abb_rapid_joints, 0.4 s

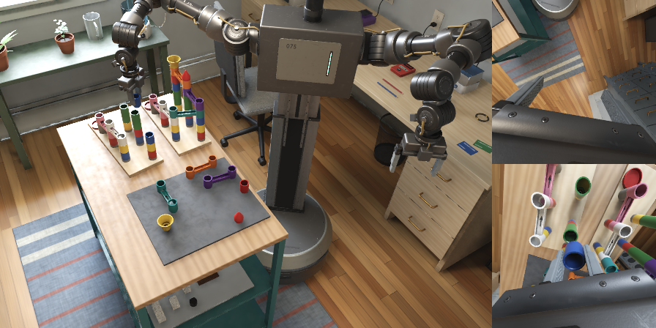R joints 61 121 -78 117 -72 7 16, 129 -654 259, 0 1 -100, -95 31 0, 34. L joints 130 32 -129 91 -74 33 142, 539 329 419, 1 0 -100, 0 100 0, 110. Torso joints 857. Base. Camera 1524 -93 1368, -70 -6 -71, -11 99 3
T_ROB_R: MoveAbsJ [60.8,120.5,-77.9,116.5,-72.4,7.3,16.4], vmax, fine, tool0;
T_ROB_R: g_MoveTo 34.4;
T_ROB_L: MoveAbsJ [129.8,32.2,-129.2,91.3,-74.2,32.5,141.8], vmax, fine, tool0;
T_ROB_L: g_MoveTo 110.0;
Set_torso [857.4];
Set_base [0.0,0.0,0.0];

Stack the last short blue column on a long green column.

T_ROB_R: MoveAbsJ [58.7,123.9,-86.9,99.9,-64.9,12.6,-2.8], vmax, fine, tool0;
T_ROB_R: g_MoveTo 25.1;
T_ROB_L: MoveAbsJ [129.7,32.1,-129.2,91.2,-74.1,32.5,141.8], vmax, fine, tool0;
Set_torso [858.4];
Set_base [0.3,0.0,0.0];
